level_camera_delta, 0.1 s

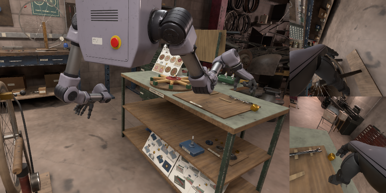R 609 302 1057, 3 100 6, 95 -1 -31, 70, tips 15 5 124, 24 88 125, 5 93 125, -11 40 66, -27 38 59. L -399 565 1157, -27 85 -45, 74 -12 -67, 96, tips 15 12 123, 26 -105 124, 5 -106 125, -16 -106 122, -40 -102 103. Base. Camera 1232, 1 33 94, 100 -4 0

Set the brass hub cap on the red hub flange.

R523502492507482498487t500507500i500495500m500489500r500500500l500500500 L500500500500500500500m500500500 B500500500
